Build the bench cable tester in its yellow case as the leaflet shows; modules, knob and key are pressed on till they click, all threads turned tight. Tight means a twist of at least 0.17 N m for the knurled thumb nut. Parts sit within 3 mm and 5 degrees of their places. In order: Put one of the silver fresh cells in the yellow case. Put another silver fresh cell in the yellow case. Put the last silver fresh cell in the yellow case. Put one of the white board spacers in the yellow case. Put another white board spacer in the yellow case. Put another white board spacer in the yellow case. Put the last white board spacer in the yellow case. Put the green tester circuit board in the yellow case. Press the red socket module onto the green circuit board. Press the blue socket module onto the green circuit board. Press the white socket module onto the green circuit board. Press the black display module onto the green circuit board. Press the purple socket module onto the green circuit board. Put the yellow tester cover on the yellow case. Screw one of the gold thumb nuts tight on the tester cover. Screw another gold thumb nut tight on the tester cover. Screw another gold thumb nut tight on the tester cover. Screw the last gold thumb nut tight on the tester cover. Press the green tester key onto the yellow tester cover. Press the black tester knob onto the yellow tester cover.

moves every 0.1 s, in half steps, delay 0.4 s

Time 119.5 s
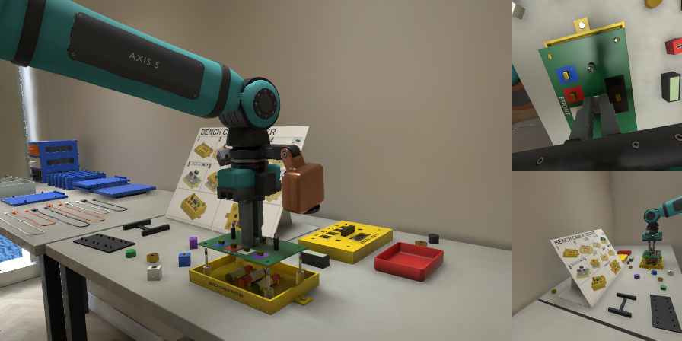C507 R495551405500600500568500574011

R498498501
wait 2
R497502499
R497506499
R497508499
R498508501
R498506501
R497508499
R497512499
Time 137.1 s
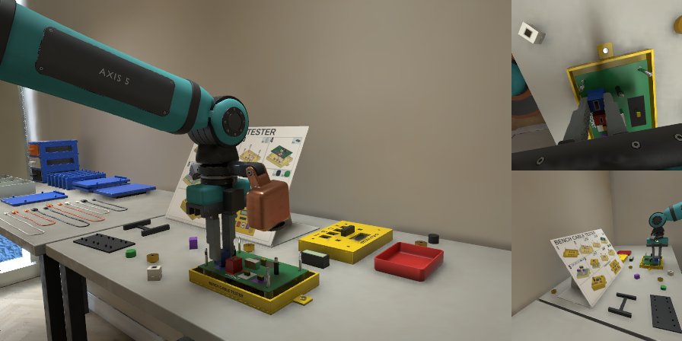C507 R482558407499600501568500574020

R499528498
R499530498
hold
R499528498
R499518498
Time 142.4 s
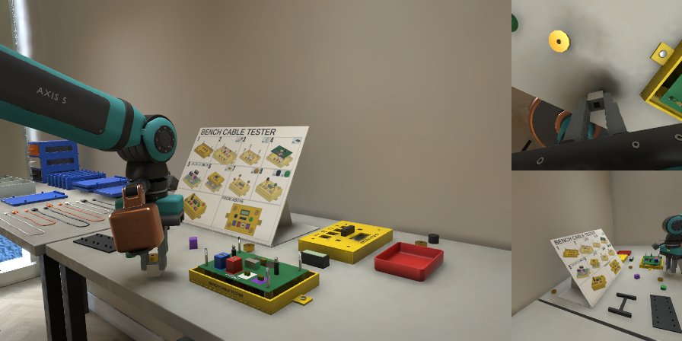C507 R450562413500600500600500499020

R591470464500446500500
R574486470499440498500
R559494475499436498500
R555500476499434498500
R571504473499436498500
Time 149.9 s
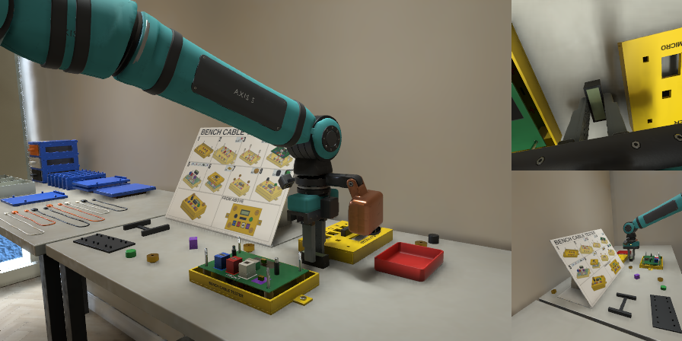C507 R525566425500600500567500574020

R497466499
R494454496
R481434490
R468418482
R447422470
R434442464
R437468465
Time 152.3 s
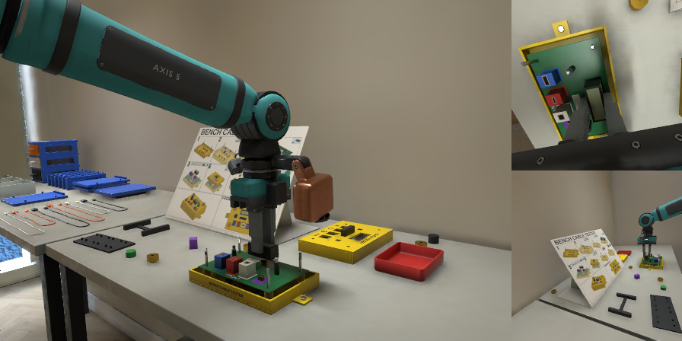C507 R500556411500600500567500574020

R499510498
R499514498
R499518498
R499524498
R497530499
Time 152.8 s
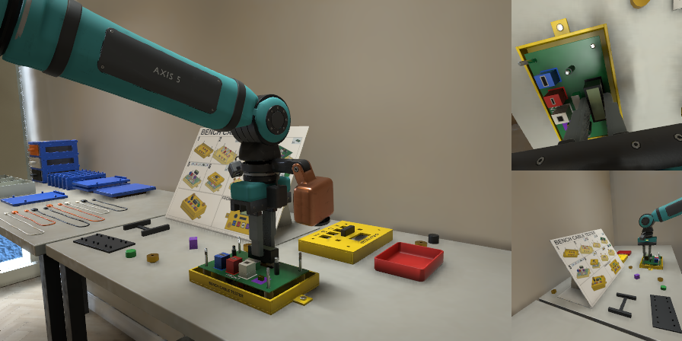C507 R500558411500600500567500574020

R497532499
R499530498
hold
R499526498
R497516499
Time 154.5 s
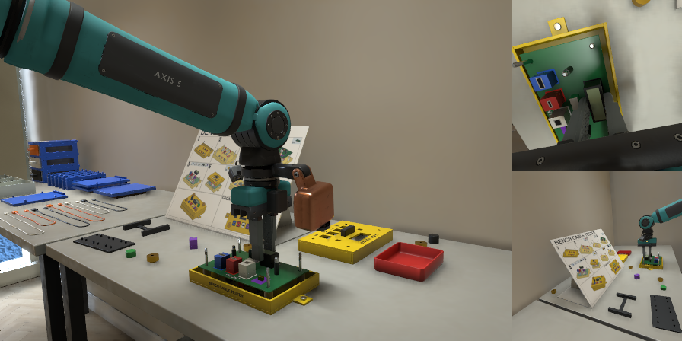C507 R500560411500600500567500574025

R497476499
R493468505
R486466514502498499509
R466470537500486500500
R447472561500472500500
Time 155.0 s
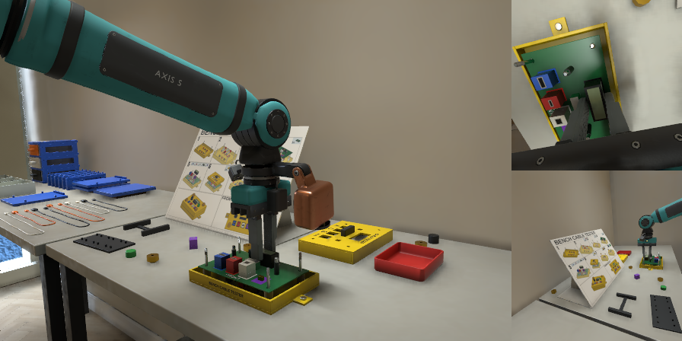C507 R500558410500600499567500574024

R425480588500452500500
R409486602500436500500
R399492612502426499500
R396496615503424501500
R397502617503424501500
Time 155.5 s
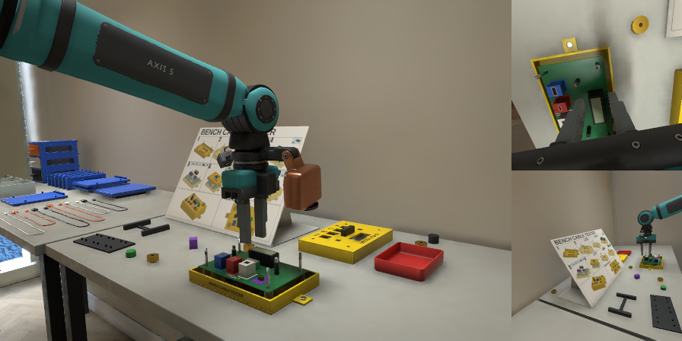C507 R493552419500600499557500582033

R400510614501428502500
R410524601501440502500
R425534583501458502500
R451538553
R475534526
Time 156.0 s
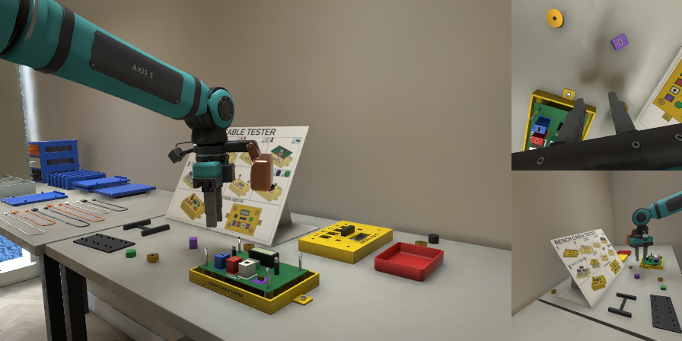C507 R471552444501600500506500600033

R491522505503498501500
hold
R499502498
hold
hold
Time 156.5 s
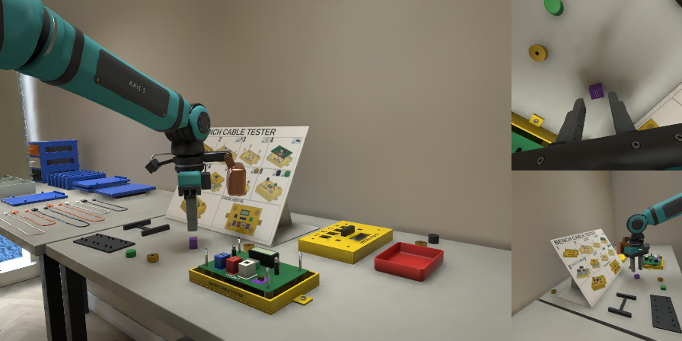C507 R461559455500600500488500599033

R499504498500498500500
R499512498
R499524498
R499532498500498500500
R499530498
R499524498
hold
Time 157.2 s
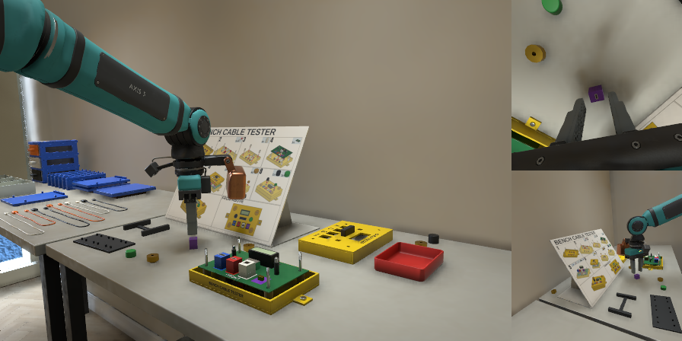C507 R461561455500600500486500599033

R499504498500500500476
hold
hold
hold
R501496497
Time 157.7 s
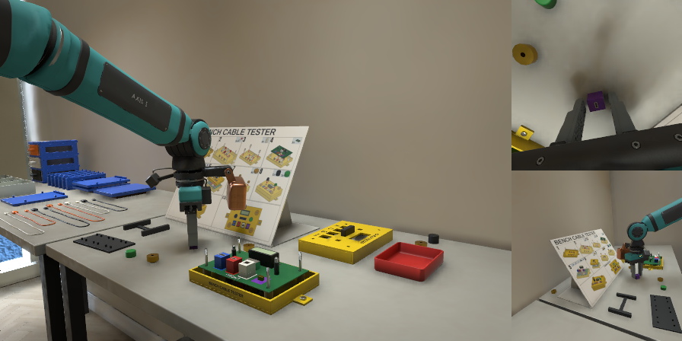C507 R461566455500600500486500599030

R501488497
R499478498
R499466496
R501456491
R513442476
R525428455500504500500
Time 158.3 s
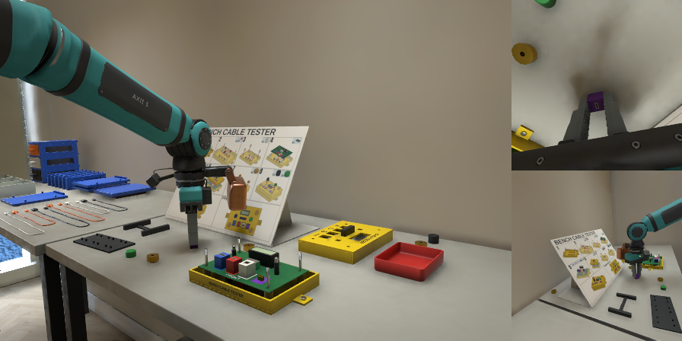C507 R462565455500600500486500599020

R542430426500518500500
R558440399500532500500
R568462381500546500500
R572478373500552500500
R573492370497558499500
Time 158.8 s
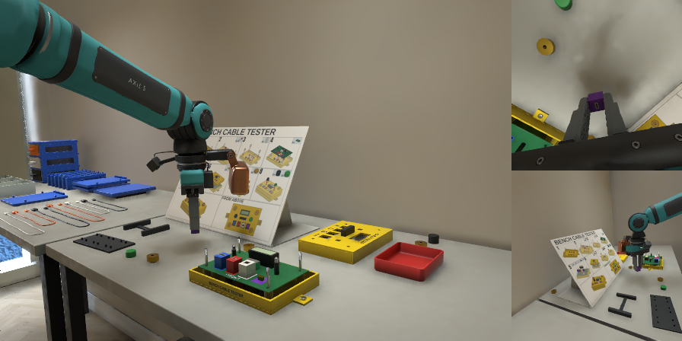C507 R465553449500600500488500599020

R573496370497558499500
R575500370497558499500
R573502370497558499500
R571506376497558499500
R566512386497556499500
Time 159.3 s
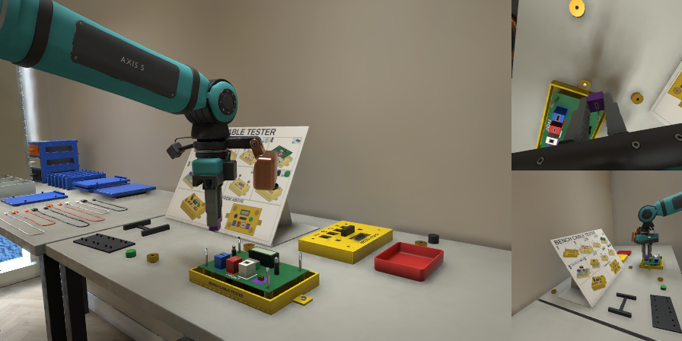C507 R480548424499600501526499597020

R557520402497544499500
R544528421497532499500
R528532448
R514532474499508498500
R505522490
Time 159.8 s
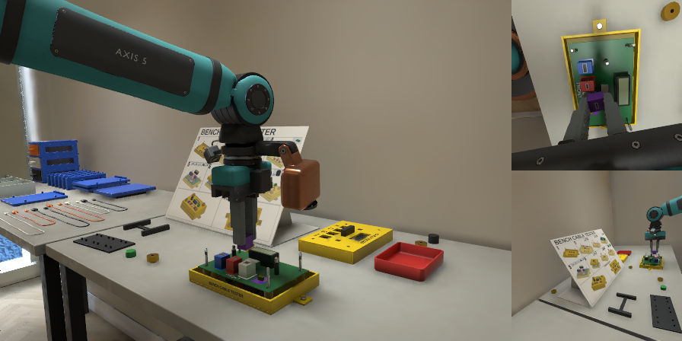C507 R495550399499600501562500578020

hold
hold
R498498501
hold
hold
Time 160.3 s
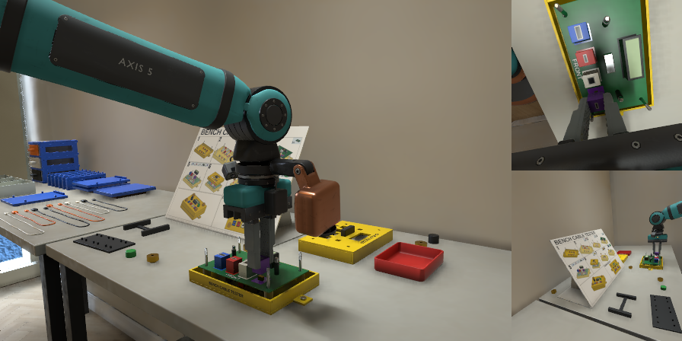C507 R499556392500600500568500574020

hold
R498502501
R498504501
R498508501
R497508499
R497508499
R497510499
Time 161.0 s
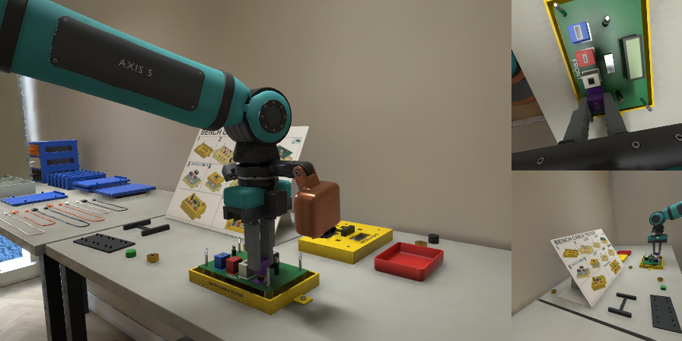C507 R498557392500600500568500574020

R499514498
R499518498
R499524498
R499528498
R497528499
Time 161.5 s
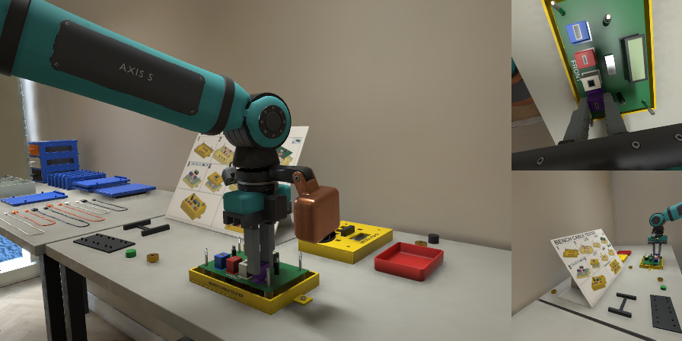C507 R498558392500600500568500574020

R497528499
hold
hold
R499518498
R497508499
R497506499
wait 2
R497502499
R499498498500500500510
R499498498500500500504
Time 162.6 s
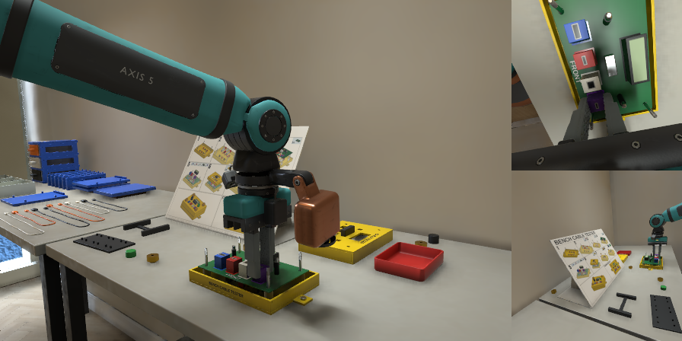C507 R498559392500600500568500574020

R499496498
R497486499
R498476501
R498466501
R504460505500498500500
R518456521500490500500
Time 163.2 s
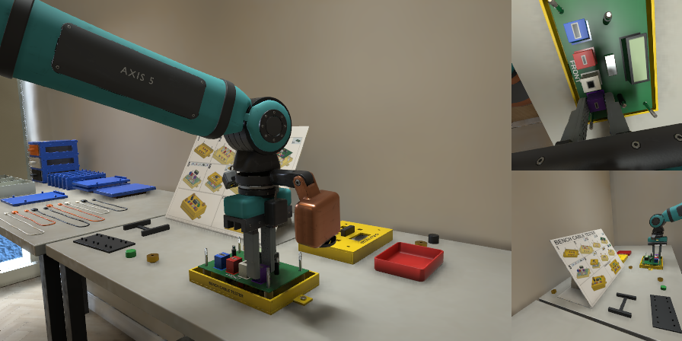C507 R498559392500600500568500574024

R536456542500476500500
R561468570500454500500
R576482590500432500500
R587494603500416500500
R591498608500410500500
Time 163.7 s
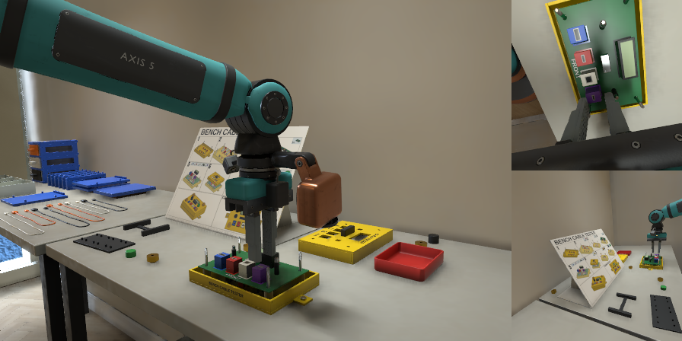C507 R502550397500600500562500579024

R591498608500410500500
R591498608502410499500
R590498606502410499500
R592498605502408499500
R592498605502408499500
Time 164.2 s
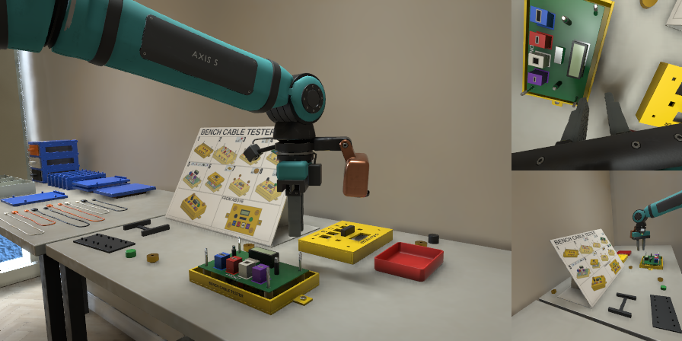C507 R519549416500600499512501599024

R590500606502412499500
R582508594502424499500
R568516580502442499500
R543524551500464500500
R522526526
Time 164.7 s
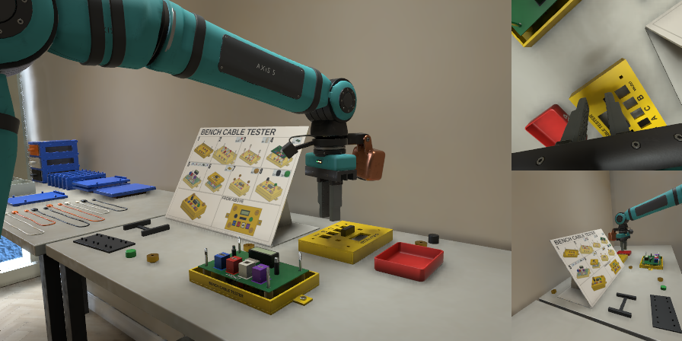C507 R539549439500600500447500585024

R505518509
R500508500
hold
hold
hold
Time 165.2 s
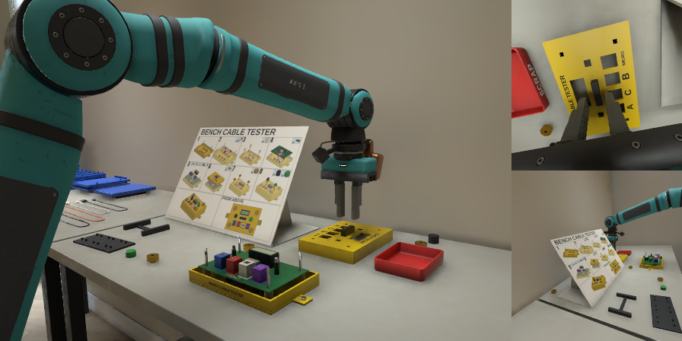C507 R548554450500600499426500567024

R497504499
R497512499
R497524499
R497530499
R499530498
R499524498
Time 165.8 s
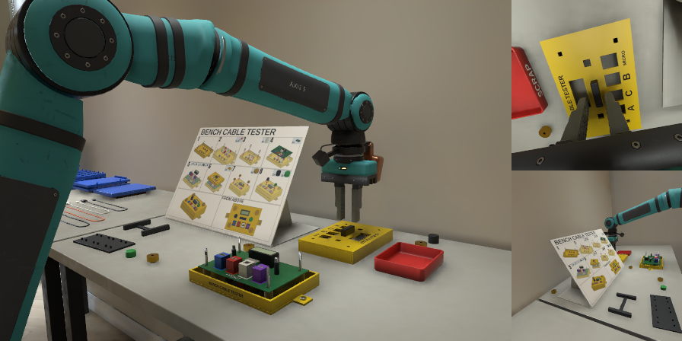C507 R548555450500600500426500568024

hold
R497504499502500499475
hold
hold
hold
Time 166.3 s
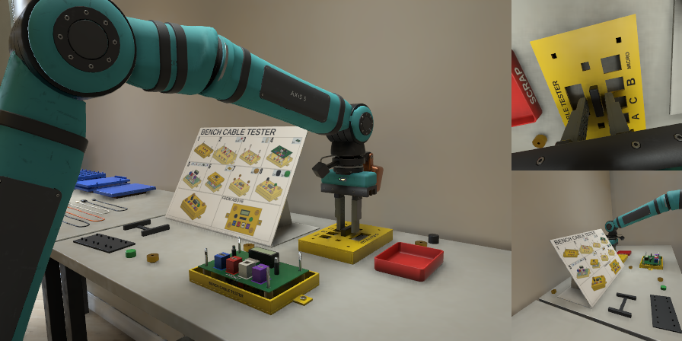C507 R548561450500600500426500568024

R500496500
R500486500
R499470498
R496440495500498500500
R490416489500492500500
R476408473500476500500
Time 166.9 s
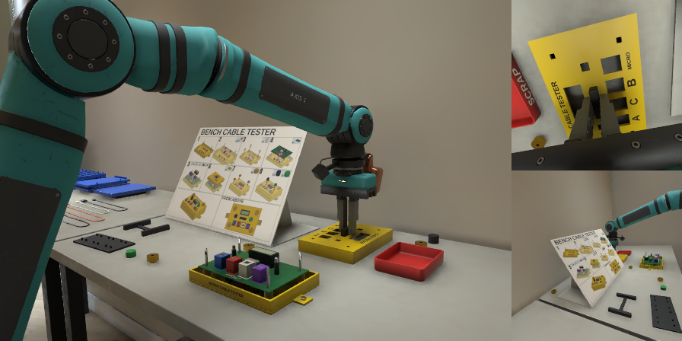C507 R548561450500600500426500568011

R462416452500458500500
R446444424500436500500
R435466400500420500500
R425484389500410500500
R413492386500408500500
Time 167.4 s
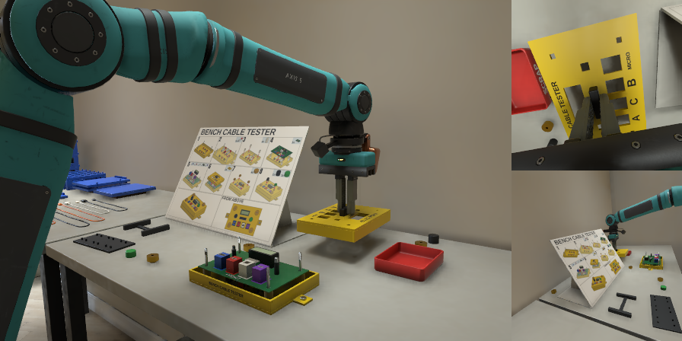C507 R545546447500600500419500559011

R396496397498406501500
R383498408498406501500
R372498418498408501500
R368500426500412500500
R375500434500418500500
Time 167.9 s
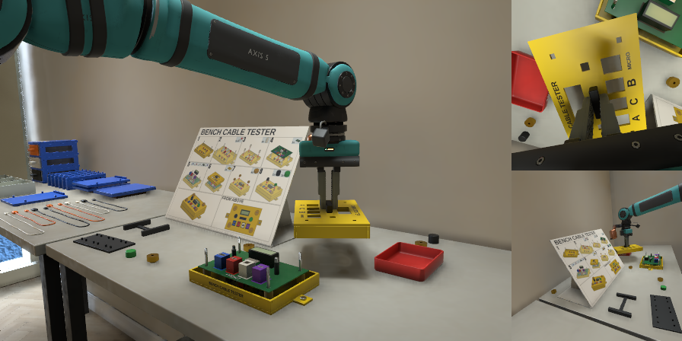C507 R529542425500600500400500499011

R388504442500428500500
R416516455499444503500
R443532469499462503500
R471538485499480503500
R487536494
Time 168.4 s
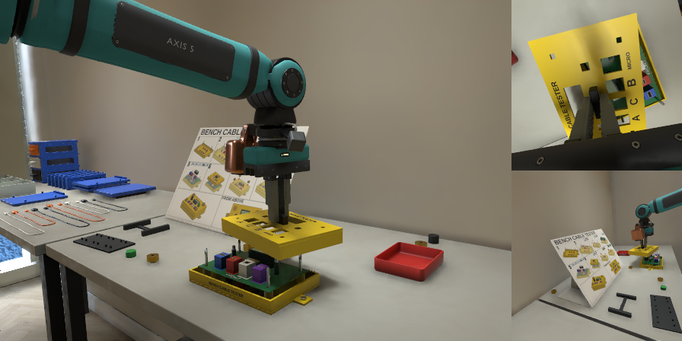C507 R503543409501600500421501439011

R495522498500498500500
hold
hold
hold
hold
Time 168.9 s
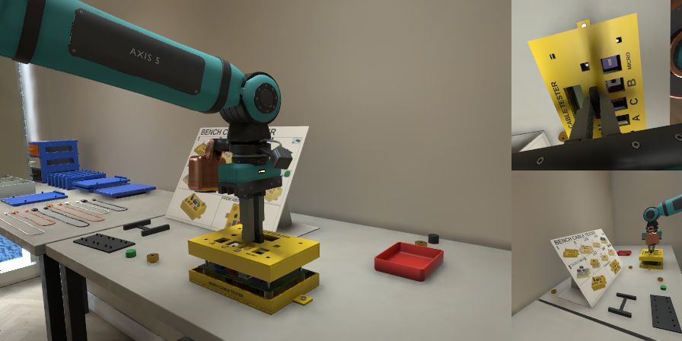C507 R495550405500600500432500427011

R500500500
R500504500
R499506498
R497506499
R497506499
R497506499
R499512498
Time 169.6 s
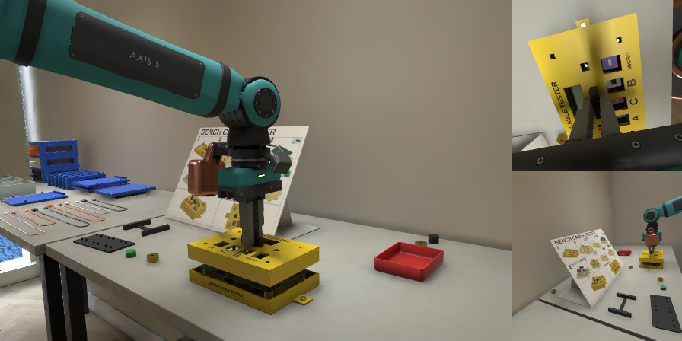C507 R495551405500600500432500426011

R499516498
R500518500
R498516501
hold
R497504499
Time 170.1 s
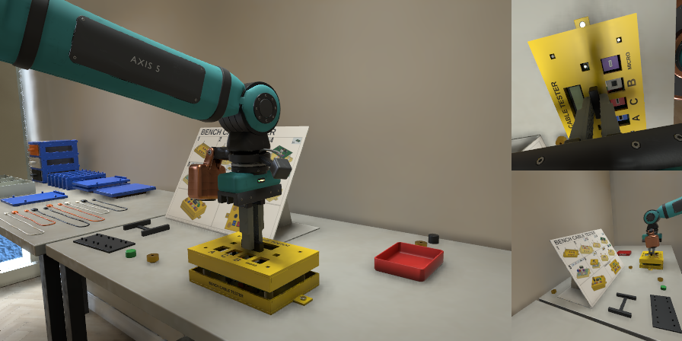C507 R495553405500600500432500426011

hold
R499500498
hold
R499500498500500500510
R499500498500500500507
hold
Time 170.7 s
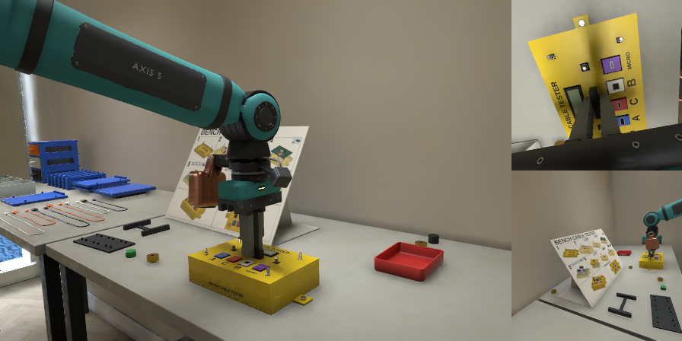C507 R495556405500600500432500426011

hold
R497496499
R497486499
R498476501
R499470509500498500500
R498470524500492500518
R496476554500472500500
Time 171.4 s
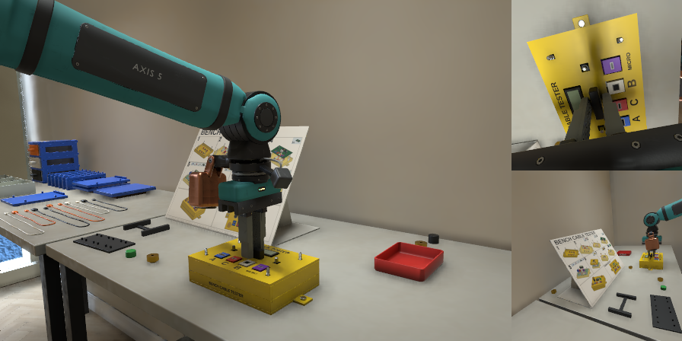C507 R495556405500600500432500426018

R494482587500448500500
R492490611500424500500
R491496624502410499500
R490502629502406499500
R491510626502410499500
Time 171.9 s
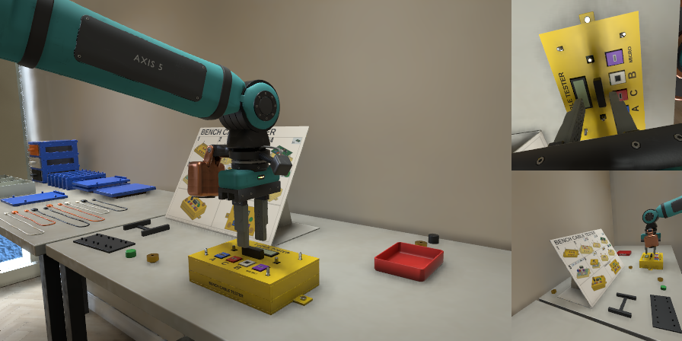C507 R495551411500600500439500421036

R492532611500430500500
R494552587501454502500
R494558551501478502500
R497548522
R497526503502498499500
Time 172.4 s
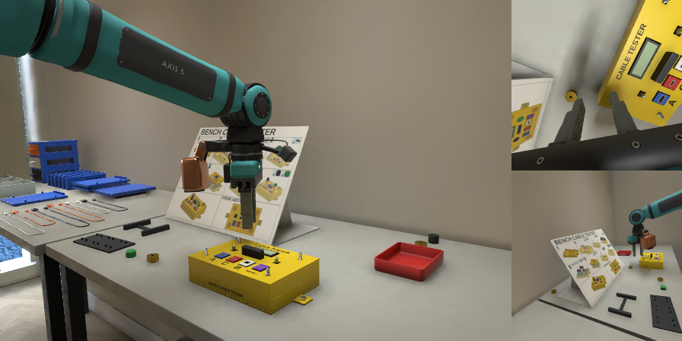C507 R493551437501600500498500400036

hold
hold
hold
R501510497
R501522497500502500500
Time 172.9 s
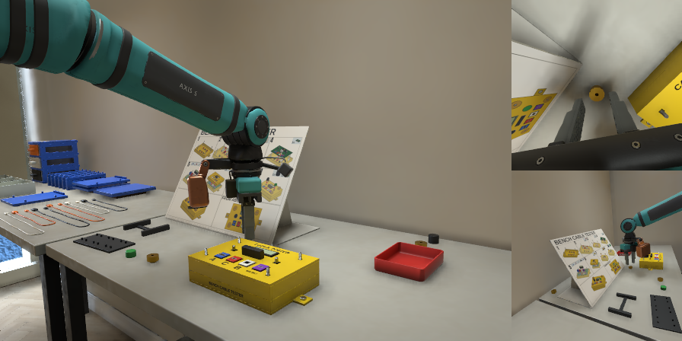C507 R493561446500600500513500401036

R501532497
R500532500
R499522498
R499510498500500500480
R499500498
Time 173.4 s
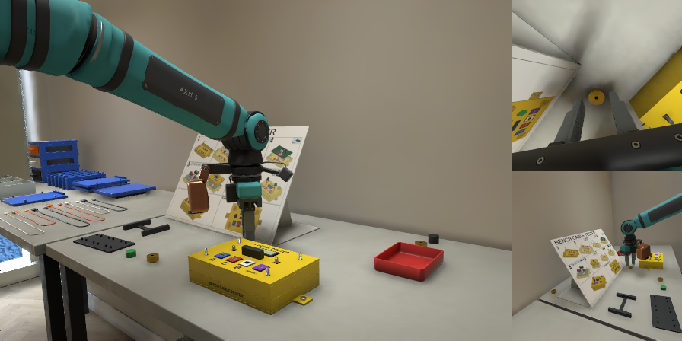C507 R493565446500600500513500401036

hold
hold
R499496498
R499488498500500500491
R499478498
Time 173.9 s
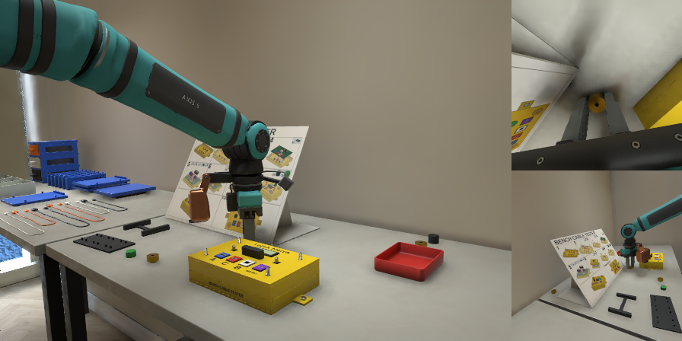C507 R493568446500600500512500401024

R499464498
R498454494
R497434484
R495418472500494500500
R490420455500480500500
R486440441500464500500
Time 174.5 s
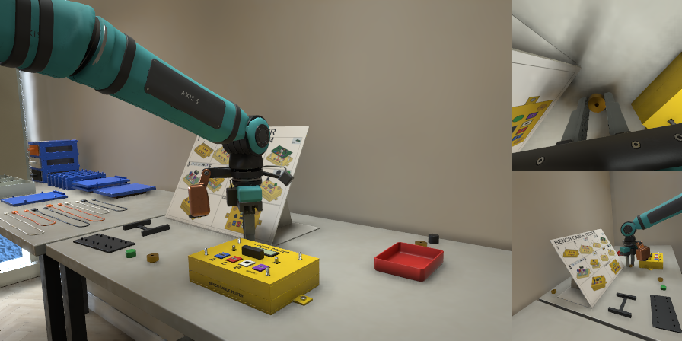C507 R493563446500600500512500401024

R488468441500450500500
R490486446500442500500
R489498445500440500500
R487502439500446500500
R486506443500462500500
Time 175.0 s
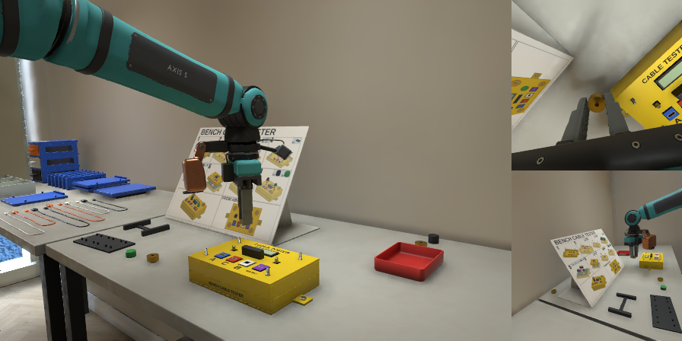C507 R491550437500600500529500404024

R490510459
R495508479
R499504490
R499498496499500498500
hold
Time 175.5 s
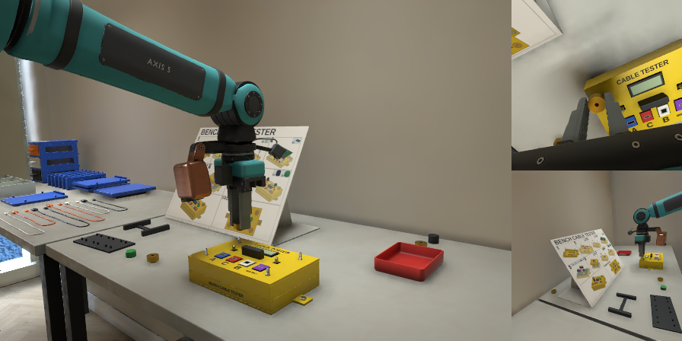C507 R489551426500600500560501420024

hold
R499500498
R499504498
R499506498
R499508498
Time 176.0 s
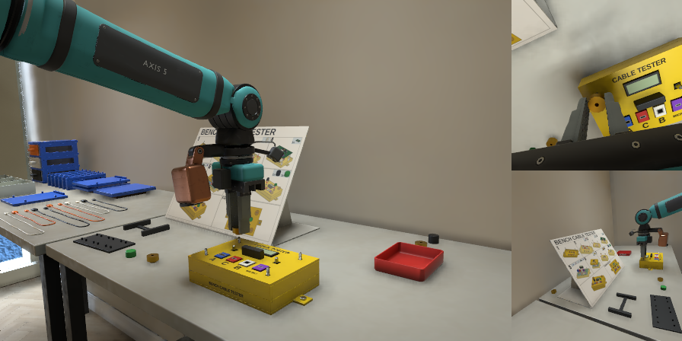C507 R489551425500600500560500420024

R499508498
R499510498
R497510499
R497510499
R499508498
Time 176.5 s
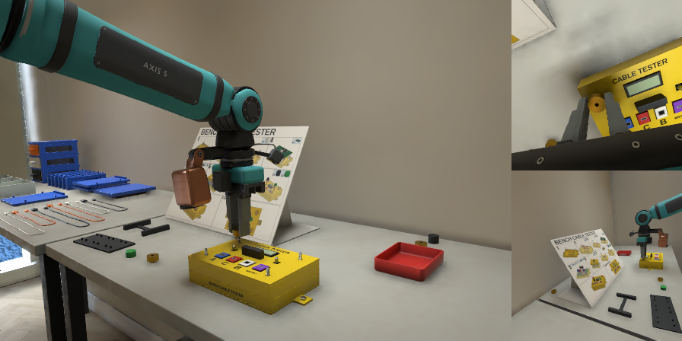C507 R489553425500600500560500420024

R499504498500502500500
R499502498500516500500
R499502498500538500500
R499502498500574500500
R499502498500606500500
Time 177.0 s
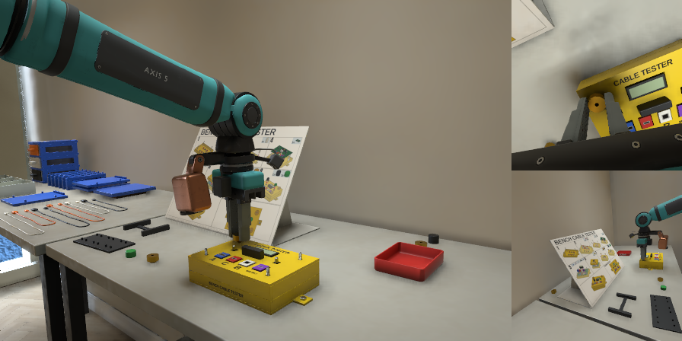C507 R489555425500600500560500420024

R499502498500628500500
R499502498500636500500
R499502498500638500500
R499502498500638500500
R499502498500638500500
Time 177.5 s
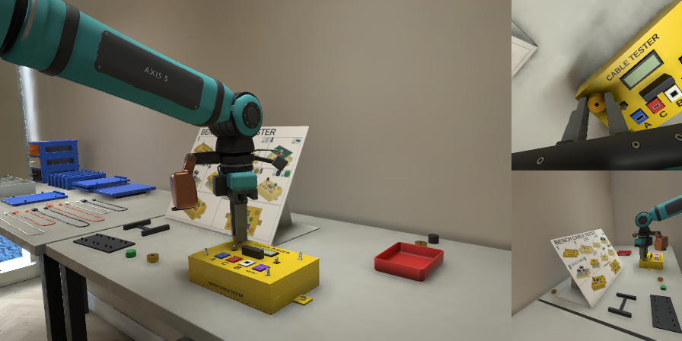C507 R489555425500600500510500401024

R499502498500638500500
R499502498500638500500
R499502498500638500500
R499502498500638500500
R499502498500638500500
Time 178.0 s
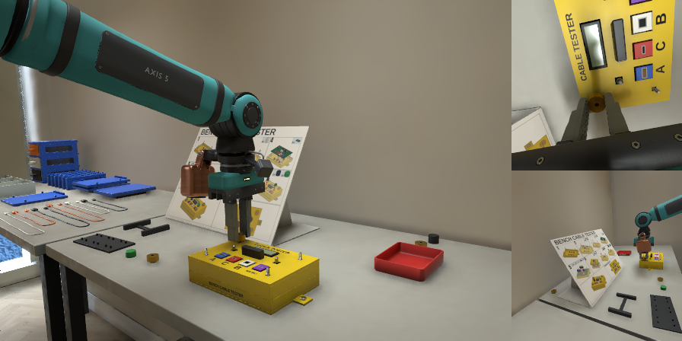C507 R489555425500600500421500438024

R499502498500638500500
R499502498500638500500
R499502498500638500500
R499502498500638500500
R499502498500638500500
